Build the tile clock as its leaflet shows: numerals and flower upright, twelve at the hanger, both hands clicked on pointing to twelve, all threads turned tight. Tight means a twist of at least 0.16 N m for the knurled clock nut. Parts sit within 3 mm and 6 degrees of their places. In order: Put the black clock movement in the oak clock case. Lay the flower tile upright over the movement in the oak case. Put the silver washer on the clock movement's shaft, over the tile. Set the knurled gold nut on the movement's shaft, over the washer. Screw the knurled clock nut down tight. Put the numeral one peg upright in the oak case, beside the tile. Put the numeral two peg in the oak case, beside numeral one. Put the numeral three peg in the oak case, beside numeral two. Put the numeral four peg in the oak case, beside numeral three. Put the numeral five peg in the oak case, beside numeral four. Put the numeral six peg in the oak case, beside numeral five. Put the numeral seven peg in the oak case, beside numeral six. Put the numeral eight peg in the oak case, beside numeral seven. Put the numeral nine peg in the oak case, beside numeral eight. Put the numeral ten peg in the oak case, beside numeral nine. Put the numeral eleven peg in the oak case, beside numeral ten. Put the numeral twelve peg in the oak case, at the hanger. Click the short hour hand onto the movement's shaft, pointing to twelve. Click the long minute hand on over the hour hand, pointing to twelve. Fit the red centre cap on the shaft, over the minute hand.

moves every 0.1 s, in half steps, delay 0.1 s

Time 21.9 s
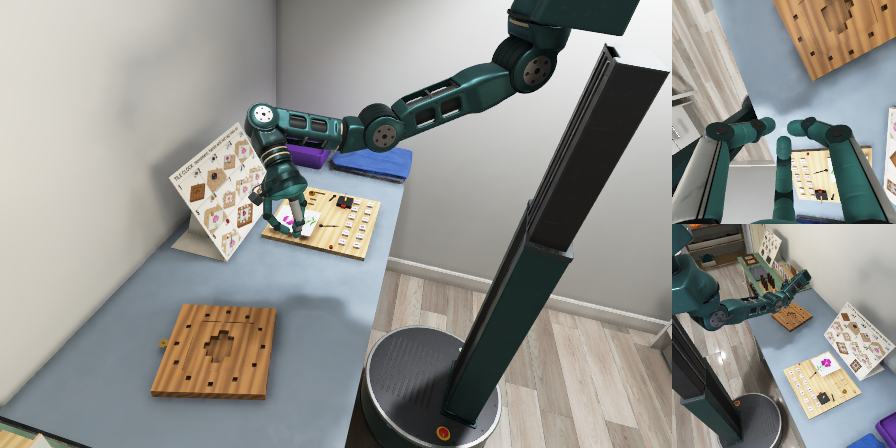C537 R489641430518597487453520586017t500481651i513508650m487508650e535593465

R497500527493518521500t500498501
R500500532492512533500
R502500536493508541500
R503502540498506553500
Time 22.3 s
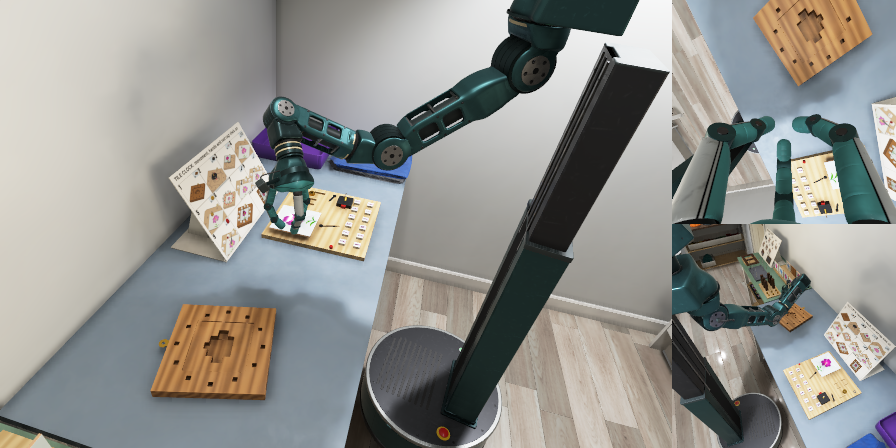C537 R488641436494598481458515590026t500479652i518511652m482510652e545610471

R500502550504502562500
R501500560510494567500
R503500572520490566500
R511502589528486563500
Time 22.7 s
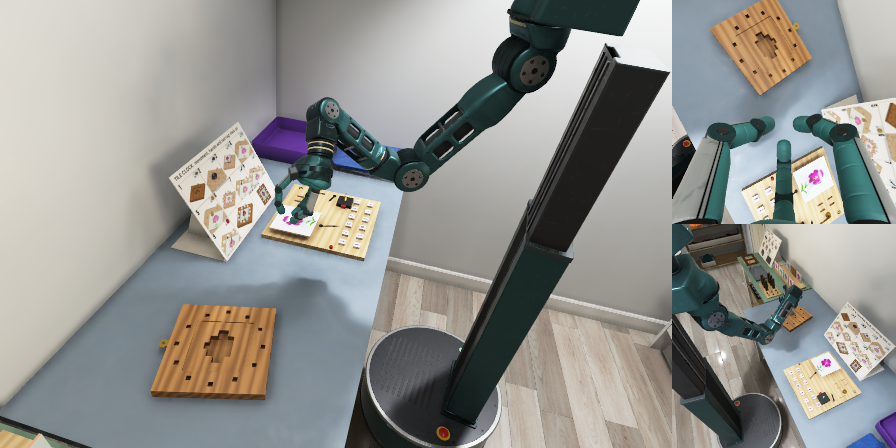C537 R487641450449585487455487588026t500479652i519511652m482511652e564626476

R517502609535482558500
R527502618542482549500
R535504621549484540500
R547504619552488532500
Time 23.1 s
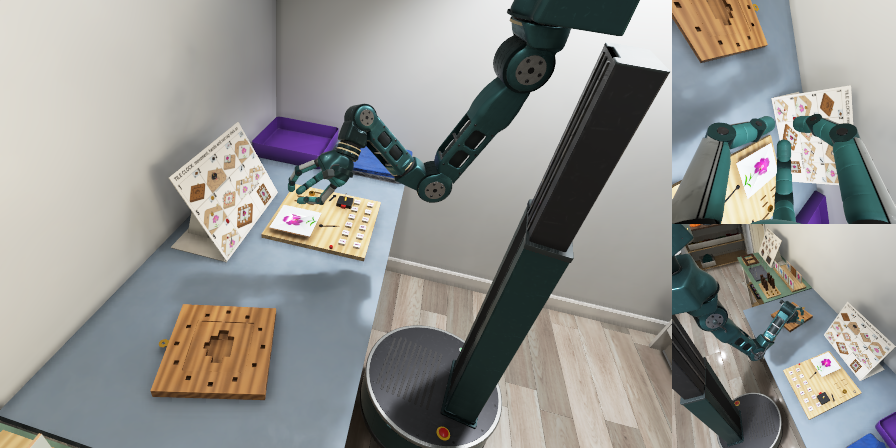C537 R492641475421561500457444571026t500479652i519511652m482511652e583635482

R558502614555494523500
R568502608556496513500
R576502606557498505500
R581502601556502497500
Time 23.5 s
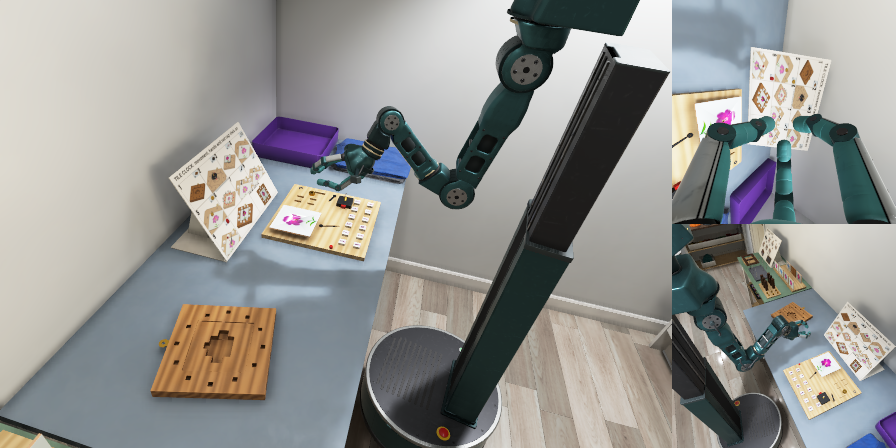C537 R507641500414547518462416539026t500479652i519511652m482511652e601639482

R588500594553502489500
R589502586552506481500
R588504576551510475500
R587504568553514469500
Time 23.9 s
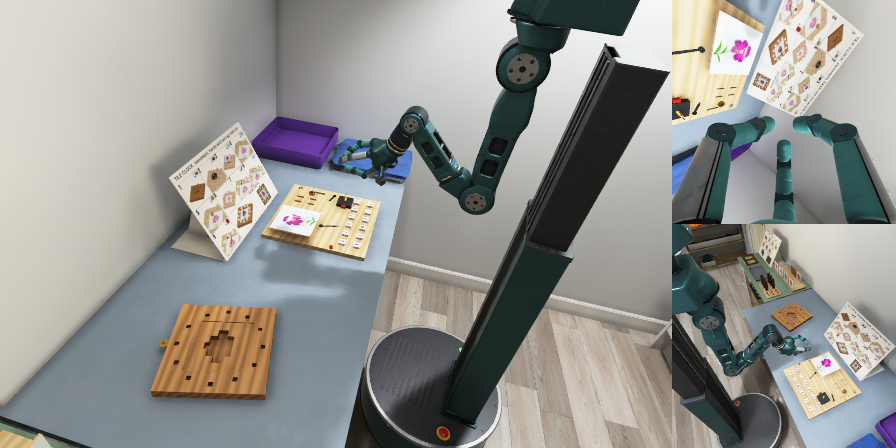C537 R527641519420546539452412506026t500479652i519511652m482511652e613639478

R588506564552520463500
R592512563547518458500
R599516566538514453500
R605520566524506447500
